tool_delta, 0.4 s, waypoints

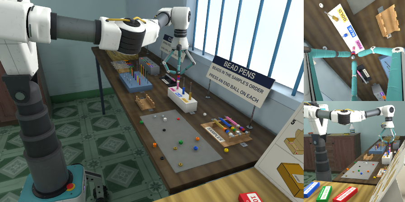R 132 394 1021, 0 100 0, -78 0 63, 25, tips 0 -19 167, 16 9 167, -17 9 168. Base. Camera 506, 0 46 89, 100 0 0

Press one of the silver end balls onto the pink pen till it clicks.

R499499502500500500501t500500500i500500500m500500500 B500500500
